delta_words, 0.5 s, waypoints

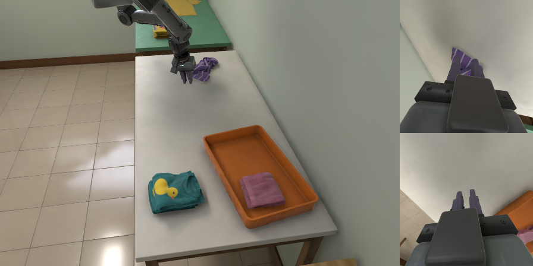R -53 741 1302, 16 97 20, 97 -11 -21, 18. L -73 797 1619, 35 93 -13, -88 38 30, 28. Base. Camera 933, 0 63 78, 100 0 0

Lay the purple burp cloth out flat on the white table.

R right 25 down 28 away 97 tipnear 5 ccw 33 tipright 2 open 12 L down 13 away 57 tipaway 3 cw 3 tipleft 6 open 3 B500500500
